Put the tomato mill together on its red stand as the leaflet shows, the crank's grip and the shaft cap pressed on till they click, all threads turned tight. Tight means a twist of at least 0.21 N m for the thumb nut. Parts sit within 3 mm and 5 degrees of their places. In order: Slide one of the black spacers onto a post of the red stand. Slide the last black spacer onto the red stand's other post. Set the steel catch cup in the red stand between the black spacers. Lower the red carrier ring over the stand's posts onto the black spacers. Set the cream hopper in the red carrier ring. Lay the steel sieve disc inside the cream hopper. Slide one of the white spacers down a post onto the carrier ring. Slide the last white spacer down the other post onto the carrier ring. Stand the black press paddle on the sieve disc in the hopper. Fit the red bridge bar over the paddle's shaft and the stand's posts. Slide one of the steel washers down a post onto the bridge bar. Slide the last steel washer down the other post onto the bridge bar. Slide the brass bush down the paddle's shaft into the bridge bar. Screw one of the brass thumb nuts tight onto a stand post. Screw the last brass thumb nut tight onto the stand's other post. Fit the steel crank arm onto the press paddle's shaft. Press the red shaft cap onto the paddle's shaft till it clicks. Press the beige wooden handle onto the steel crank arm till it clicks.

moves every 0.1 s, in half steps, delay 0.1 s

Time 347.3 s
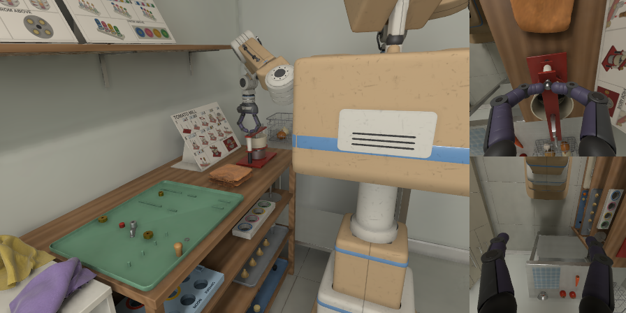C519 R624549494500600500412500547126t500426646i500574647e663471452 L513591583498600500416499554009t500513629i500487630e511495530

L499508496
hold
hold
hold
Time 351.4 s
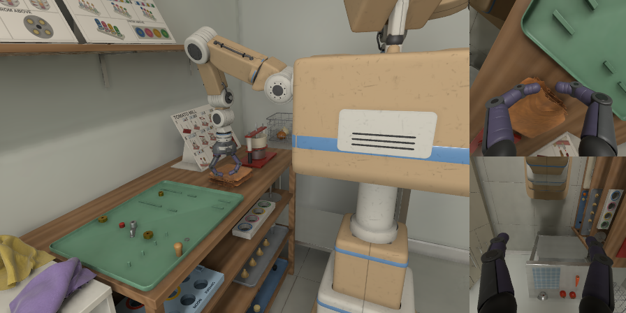C519 R624549494500600500412500547126t500426646i500574647e663471452 L485615511500600500405499470022t500519630i500481631e475492494

L462504395500464500500
L462500397500468500500
L462498397500472500500
L465496404500478500500
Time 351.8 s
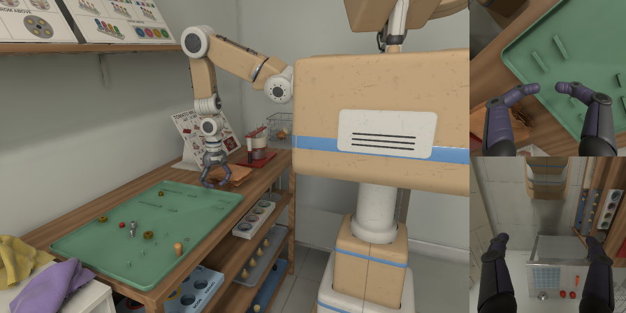C519 R624549494500600500412500547126t500426646i500574647e663471452 L477617490500600500416500446022t500519630i500481631e474490486

L472500425500486500500
L482502448500492500500
L492502473
L498500490498498500500
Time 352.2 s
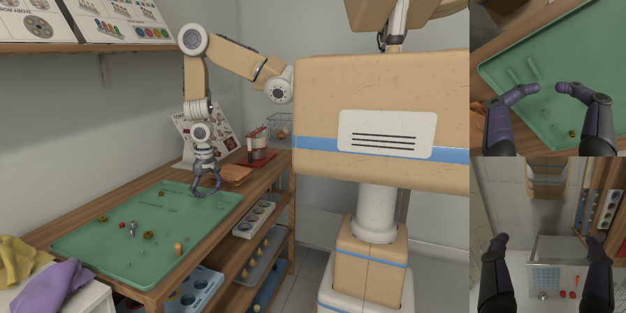C519 R624549494500600500412500547126t500426646i500574647e663471452 L471617475500600501422500437022t500519630i500481631e472491481

L501498496
hold
hold
B492498500
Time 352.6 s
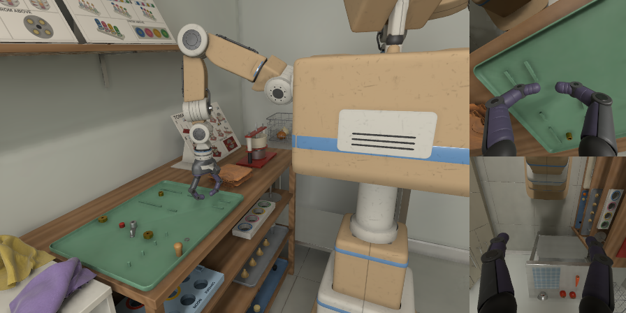C519 R625549494500600500412500547126t500426646i500574647e663471452 L470617474500600500423500436022t500519630i500481631e472491481

B479495500
B465493500
B452490500
B445489499
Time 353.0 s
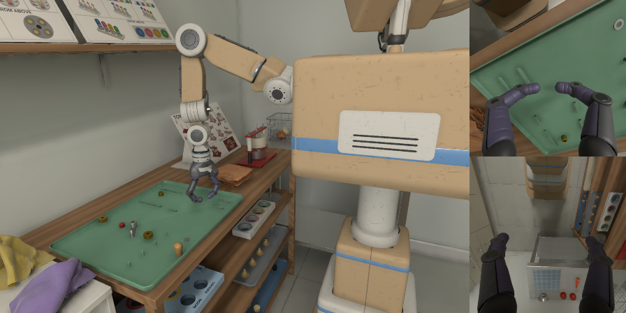C519 R623549487500600500412500547126t500426646i500574647e661471444 L468617467500600499423499436022t500519630i500481631e469491472

B442488499
B444488500
B451490500
B463492500
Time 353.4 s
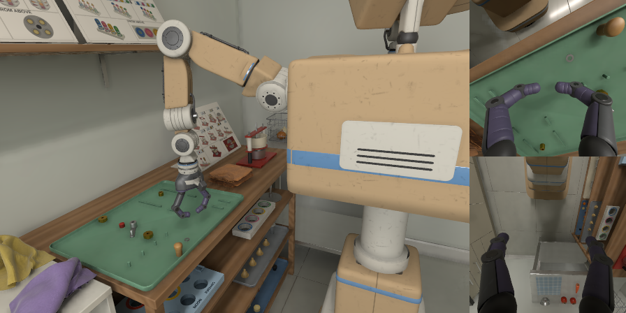C519 R616549462500600500412500547126t500426646i500574647e654471421 L461617443500600500423500436022t500519630i500481631e463491450

B476495500
hold
R505500507
hold
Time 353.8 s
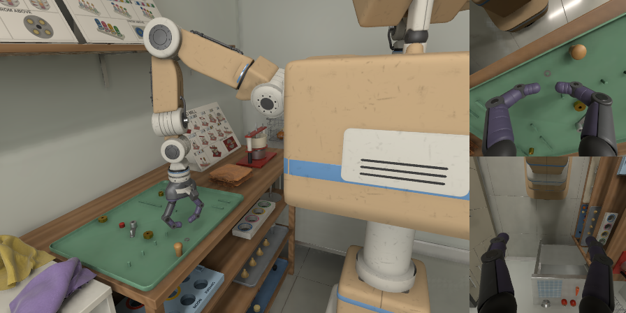C519 R612549452500600500412500547126t500426646i500574647e651472411 L458617432500600500423500436022t500519630i500481631e460491440

hold
hold
hold
hold
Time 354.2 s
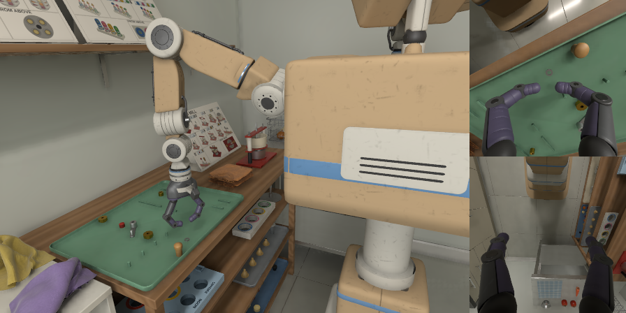C519 R613549453500600500412500547126t500426646i500574647e651471411 L458617433500600500423500436022t500519630i500481631e460491440

hold
hold
L501500496
L499504496
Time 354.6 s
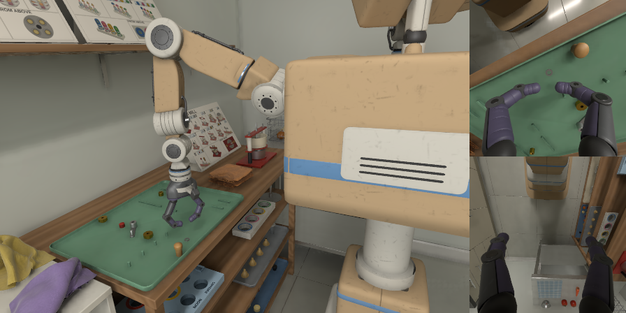C519 R613549453500600500412500547126t500426646i500574647e651471411 L458617433500600500423500436022t500519630i500481631e460491440

L499510496
L499512496
L499512496
L499512496
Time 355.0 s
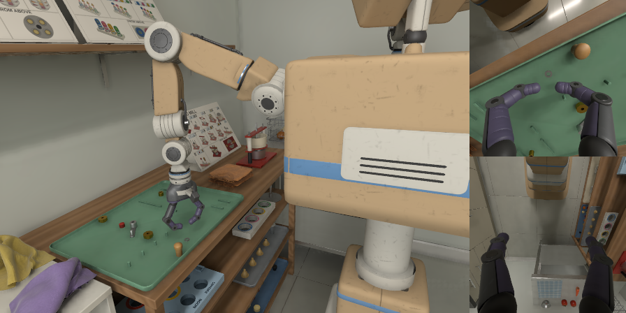C519 R613549453500600500412500547126t500426646i500574647e651471411 L458619433500600500423500436022t500519630i500481631e459493440

L499510496
L500508498
hold
L502500498
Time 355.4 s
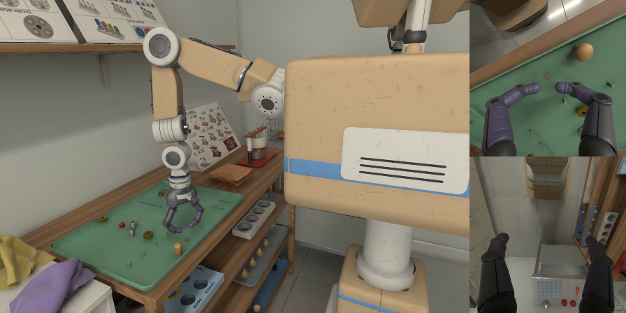C519 R613549453500600500412500547126t500426646i500574647e651471411 L458622433500600500423500436022t500519630i500481631e458496441

hold
hold
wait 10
L499510496502500500500
L499522496
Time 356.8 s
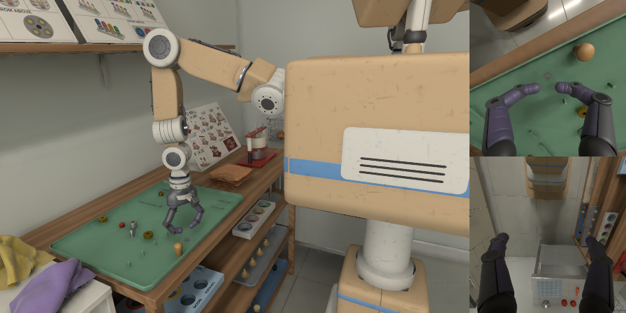C519 R613549453500600500412500547126t500426646i500574647e651471411 L458623433500600500423500436022t500519630i500481631e458496441

L499530496
L500532498
L500526498
L502516498
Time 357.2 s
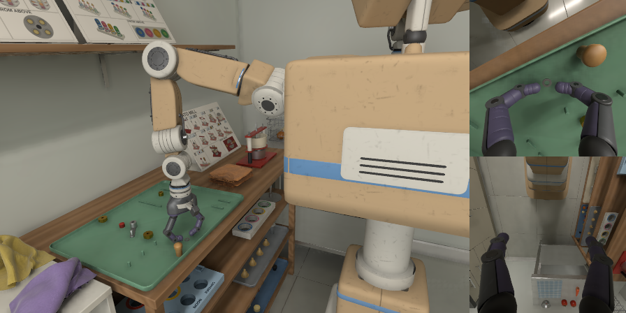C519 R613549453500600500412500547126t500426646i500574647e651471411 L458630433500600500423500436022t500519630i500481631e456503443

hold
hold
hold
Lt500495500i500504500
hold
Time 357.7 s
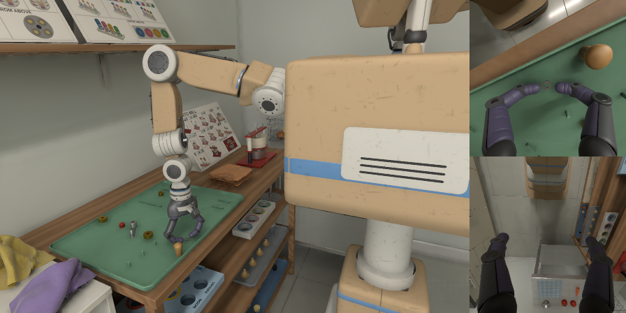C519 R613549453500600500412500547126t500426646i500574647e651471411 L457631432500600500423500436021t500519630i500481630e455506444

L502500498i500504500
Lt500497501i500504501
L502500498i500504501
Lt500498501i500504501
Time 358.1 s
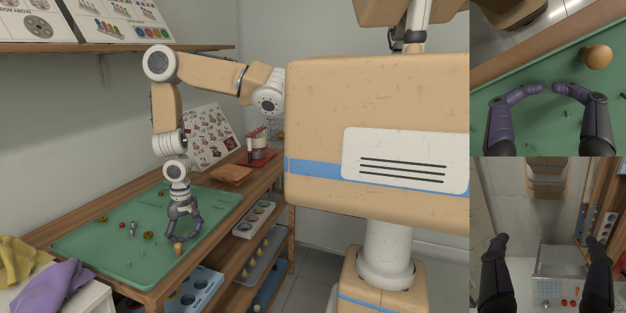C519 R613549453500600500412500547126t500426646i500574647e651471411 L457631432500600500423500436011t500514629i500486630e455506444

Lt500502500i500500501
Lt500500499i500503498
Lt500498498i500504497
Li500504498
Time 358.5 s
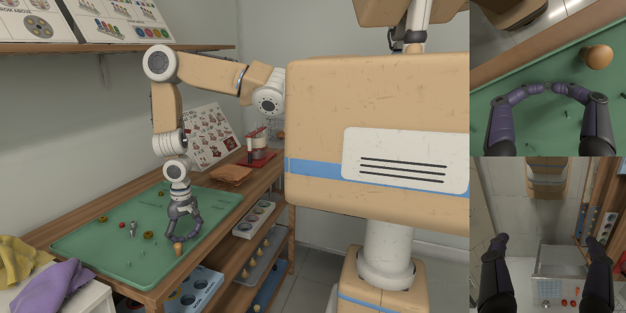C519 R613549453500600500412500547126t500426646i500574647e651471411 L457631432500600500423500436009t500514629i500488630e455506444

hold
hold
L502482498
L502462498
L502436498
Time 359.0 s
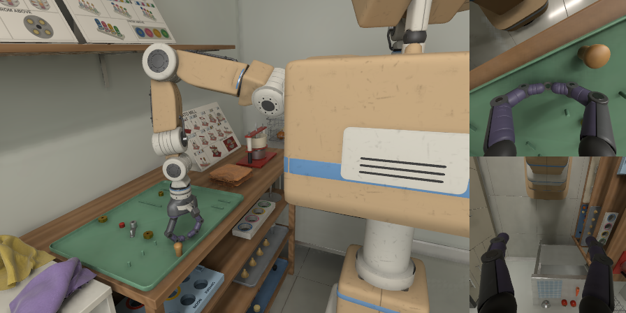C519 R613549453500600500412500547126t500426646i500574647e651471411 L458629433500600500423500436009t500513629i500487630e455505444

L502424498
L502434498
L502454498
L500476498
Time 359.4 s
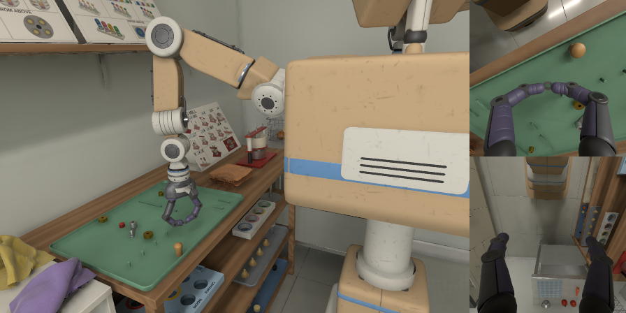C519 R613549453500600500412500547126t500426646i500574647e651471411 L458616432499600500423500436009t500513629i500488630e460490440

hold
hold
hold
hold
L502496498 B503501500
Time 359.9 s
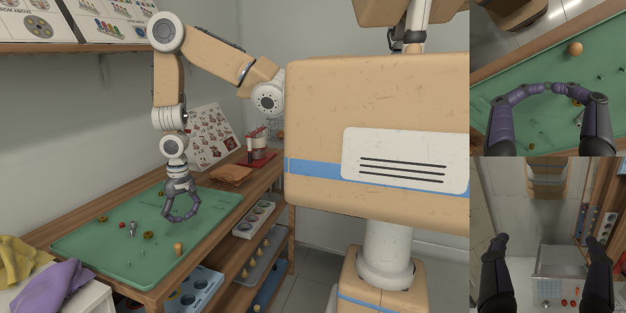C519 R613549453500600500412500547126t500426646i500574647e651471411 L457614432500600500423500436009t500513629i500488630e462488439

B509504500
B516507500
B523509500
B529512500
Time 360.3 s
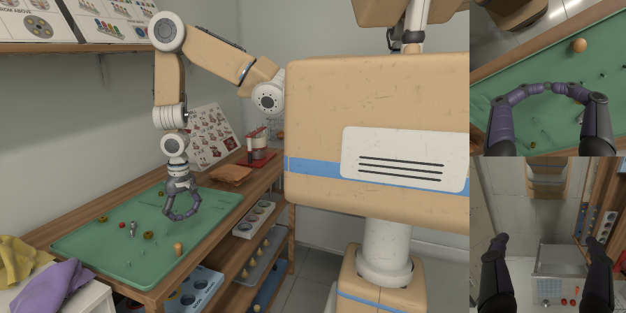C519 R613549456500600500412500547126t500426646i500574647e651471415 L458614436500600501423500436009t500513629i500488630e462488443

B535515500
B540516500
B544518500
B548520500
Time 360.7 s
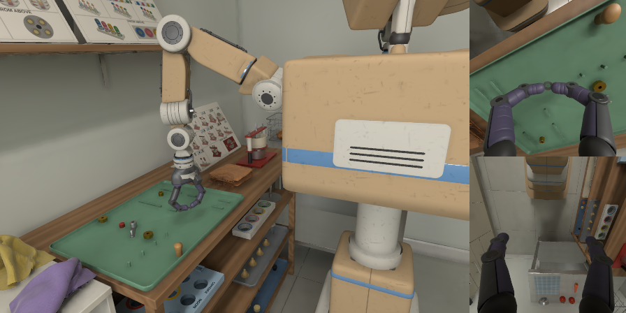C519 R614549472500600500412500547126t500426646i500574647e653471430 L459614451500600500423500436009t500513629i500488630e463488458

B551521499
B554521499
B553521500
B553522500
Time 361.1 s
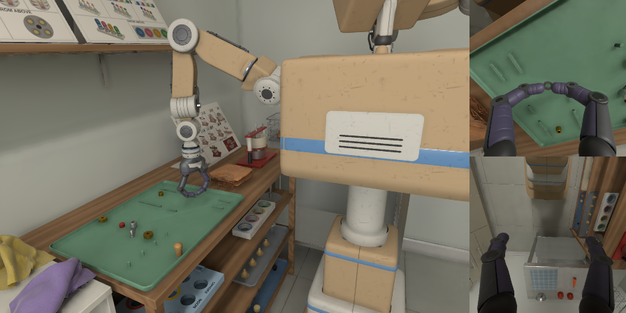C519 R617549494500600500412500547126t500426646i500574647e655471452 L461614474500600500423500437009t500513629i500488630e466488481

B552522500
B550521500
B547519500
B544517500
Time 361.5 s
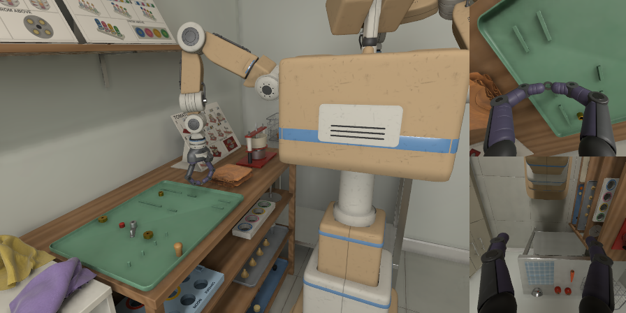C519 R619549518500600500412500547126t500426646i500574647e658471476 L464614498500600500423500437009t500513629i500488630e468488504

B539515500
B533514500
B527511500
B521508500
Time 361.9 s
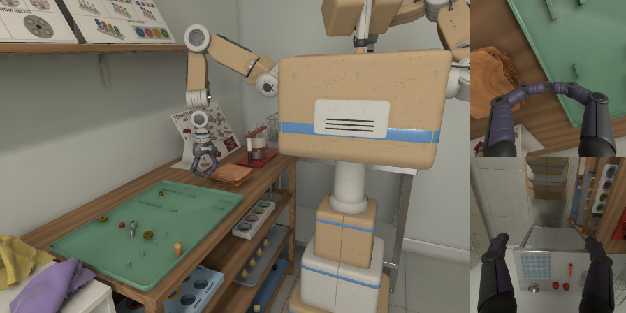C519 R621549536500600500412500547126t500426646i500574647e660471494 L466614516500600500423500437009t500513629i500488630e470488522

B514506500
hold
hold
hold
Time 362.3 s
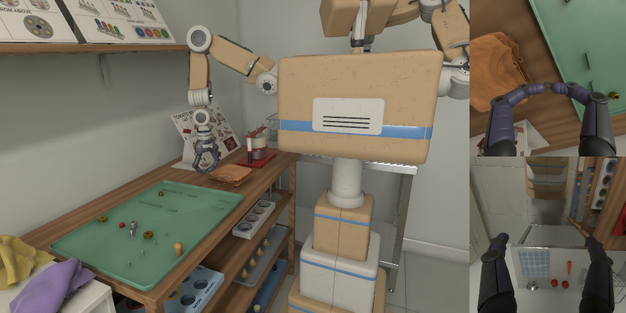C519 R622549543500600500412500547126t500426646i500574647e661471500 L467614523500600500423500437009t500513629i500488630e471488529

hold
hold
L502498500
hold
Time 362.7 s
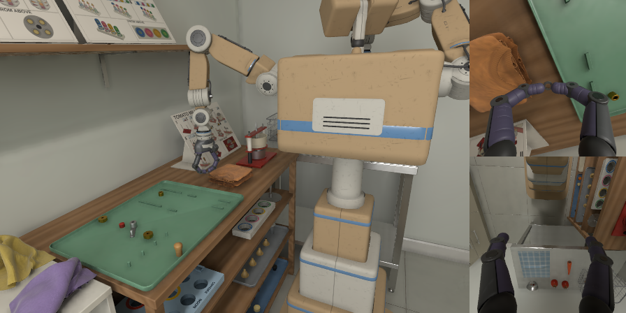C519 R622549542500600500412500547126t500426646i500574647e660471500 L466614522500600500423500436009t500513629i500488630e471488529

hold
L500494498
L501492504
L500492516
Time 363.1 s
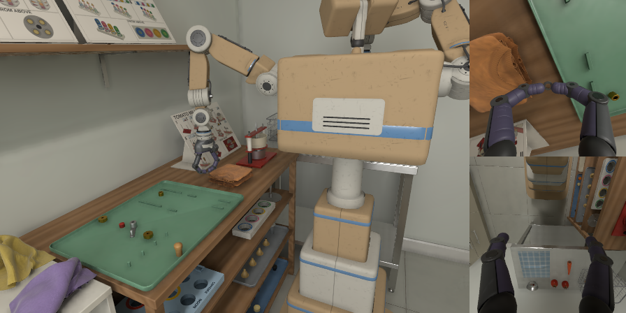C519 R622549542500600500412500547126t500426646i500574647e660471500 L466614522500600500423500437009t500513629i500488630e471487529

L501490530
L500490551500502500500
L500490569500506500500
L505492584500510500500
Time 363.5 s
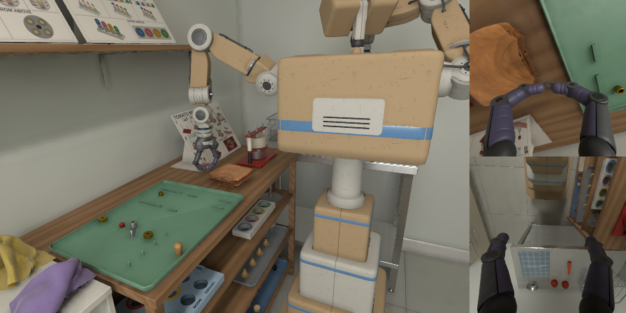C519 R622549542500600500412500547126t500426646i500574647e660471500 L466612529500600500422500437009t500513629i500488630e473486531

L507492600502516500500
L512492607502522500500
L515488609500526502500
L521486608500528502500
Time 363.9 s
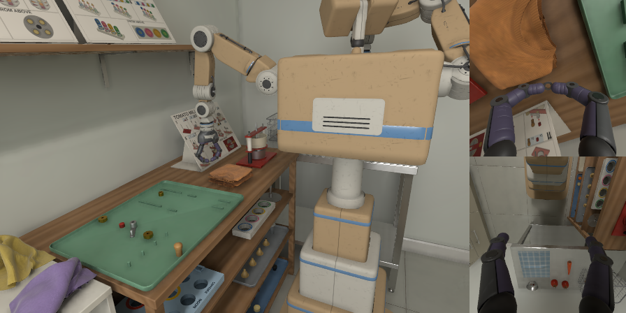C519 R622549542500600500412500547126t500426646i500574647e660471500 L468611550500600500416501446009t500513629i500488630e475485538

L525484608502530500500
L529482607502530500500
L535480608500530500500
L540478603500528500500
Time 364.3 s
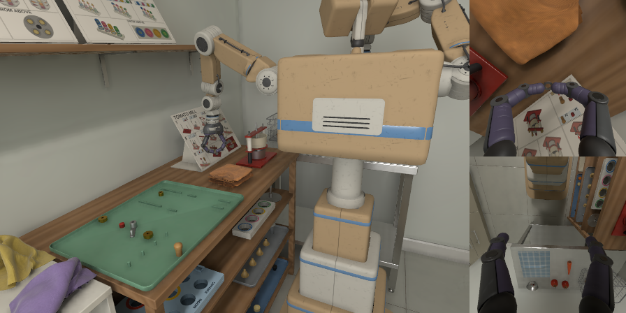C519 R622549542500600500412500547126t500426646i500574647e660471500 L473608573500600500406500465009t500513629i500488630e477487546

L546474602502528500500
L551468597502530500500e532510552
L558464590502530500500e543504556
L566462587502530500500e551498555
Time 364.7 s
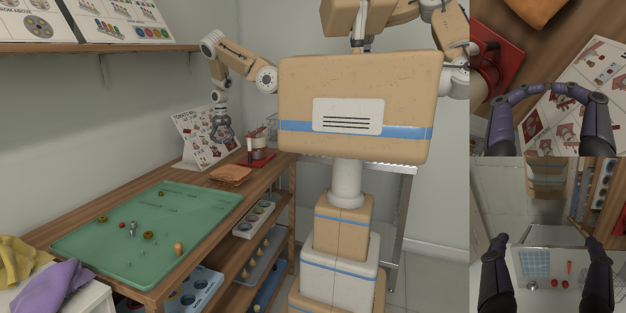C519 R622549542500600500412500547126t500426646i500574647e660471500 L482604595500600500401500486009t500513629i500488630e482490556

L571458580502528500500
L578456571500530500500
L582454560500528500500
L591450553502530498500
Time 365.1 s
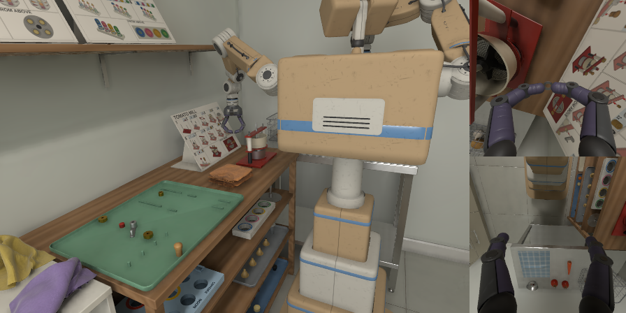C519 R622549542500600500412500547126t500426646i500574647e660471500 L496596612499600500400500507009t500513629i500488630e494489567

L595450540502528498500e555490526
L597452528500524500500e544498522
L596458518500518500500e535504519
L586468507502514498500e527508518
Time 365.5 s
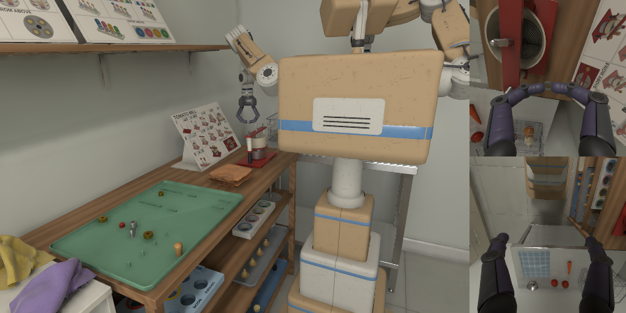C519 R622549542500600500412500547126t500426646i500574647e660471500 L516586621499600500404500527009t500513629i500488630e506486572

L574482497500510498500e521510515
L551500492500508500500e515518516
L533512491
L515512494
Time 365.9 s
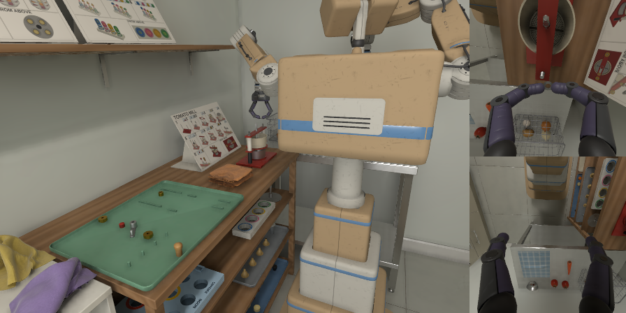C519 R622549542500600500412500547126t500426646i500574647e660471500 L531583622500600500406500535009t500513629i500488630e510487575

L505504495500502498500
L502500498
hold
hold
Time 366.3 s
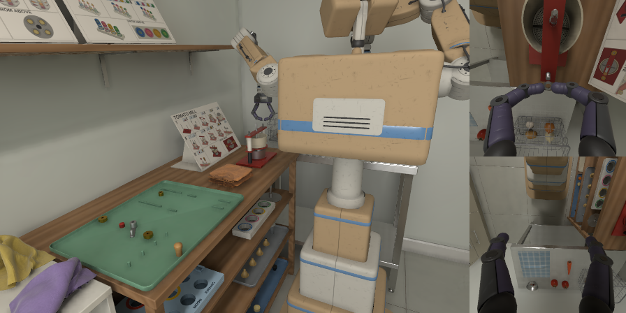C519 R622549542500600500412500547126t500426646i500574647e660471500 L533585622500600500407500536009t500513629i500488630e510489576

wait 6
L499496494
L499498492500500502500
L498500490498500502500
L498502490496500503500
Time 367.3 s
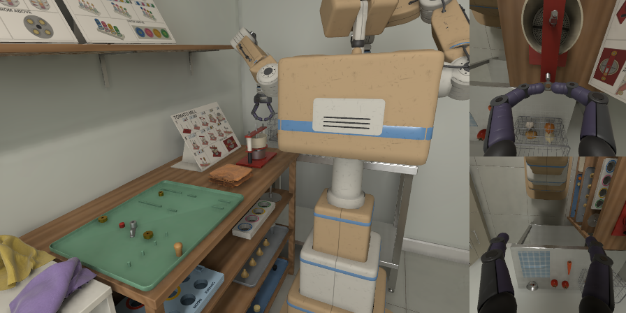C519 R622549542500600500412500547126t500426646i500574647e660471500 L533585621500600500407500536009t500513629i500488630e510489576

L499504492
L499508494
L499508494
L499504496
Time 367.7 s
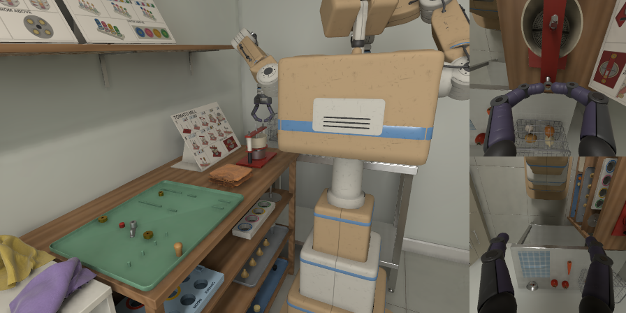C519 R622549542500600500412500547126t500426646i500574647e660471500 L533587620499600498407500536009t500513629i500488630e511490576

L502500498
hold
L501498496
hold
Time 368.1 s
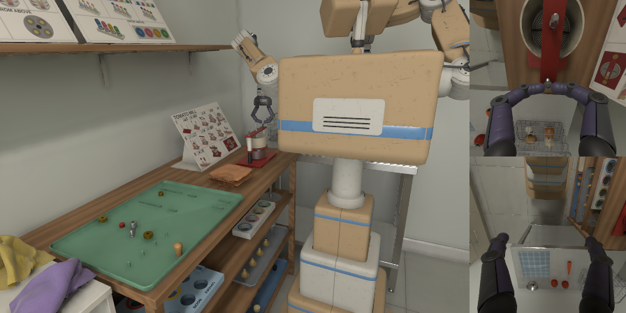C519 R622549542500600500412500547126t500426646i500574647e660471500 L533588620499600498407500536009t500513629i500488630e511490577

hold
hold
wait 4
L502500498
L502502498
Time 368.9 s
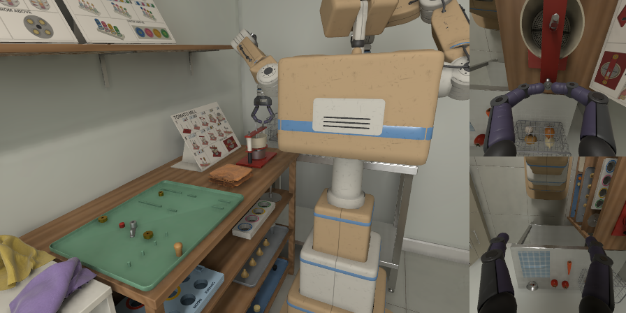C519 R622549542500600500412500547126t500426646i500574647e660471500 L533588620499600498407500536009t500513629i500488630e511490577

L502508498
L500512498
L499516496
L501516496
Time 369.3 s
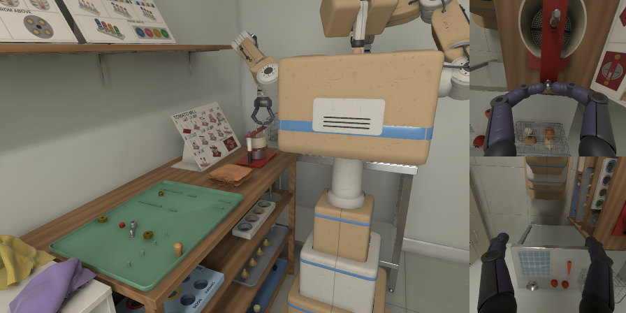C519 R622549542500600500412500547126t500426646i500574647e660471500 L533591620499600498407500536009t500513629i500488630e511491577

hold
hold
hold
hold
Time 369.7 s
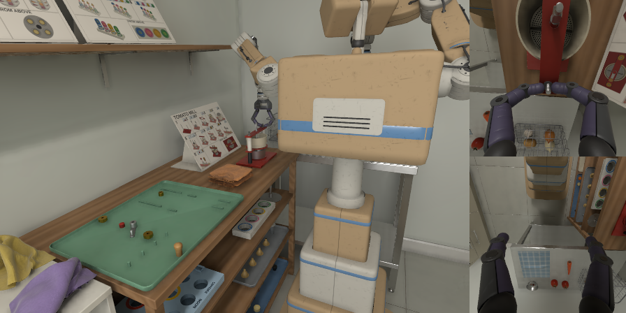C519 R622549542500600500412500547126t500426646i500574647e660471500 L533593620499600498407500536009t500513629i500488630e511493578

hold
L500498498t500499500i500503499
Lt500501500i500501500
Lt500502500i500498500
L501496496t500504500i500495500
